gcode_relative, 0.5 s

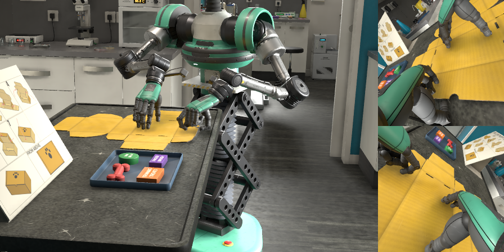R 543 95 14, 3 1 -100, 94 34 3, 96, tips 15 -13 122, 21 106 124, 6 110 125, -13 107 122, -28 104 102. L 521 258 3, 11 -5 -99, -84 52 -12, 27, tips 17 -18 106, 16 -77 108, 6 -43 75, -10 -40 66, -22 -39 60. Base. Camera 1999 1319 484, -78 -57 -25, -59 80 2

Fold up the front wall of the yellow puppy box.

T1 G91 G1 X0.0 Y0.0 Z0.0 A0.0 B0.0 C0.0 S90.6
T1 M100 (middle) -3.0 -3.9 -0.4
T2 G91 G1 X9.7 Y-12.0 Z6.5 A-1.1 B-1.6 C-0.7 S28.4
T2 M100 (thumb) -1.1 0.5 0.5
M100 (base) -0.3 0.5 0.1
